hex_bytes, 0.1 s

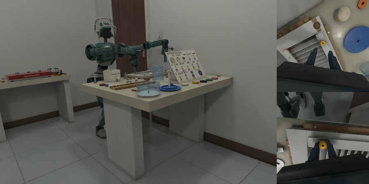R -45 262 2223, 0 100 0, 53 0 85, 25. L 298 163 2216, 0 100 0, 1 0 -100, 36. Base. Camera 1055, -1 22 97, 100 6 0

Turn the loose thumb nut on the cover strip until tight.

8018008008027F5A7DFFF800800800800800800AB9800800800
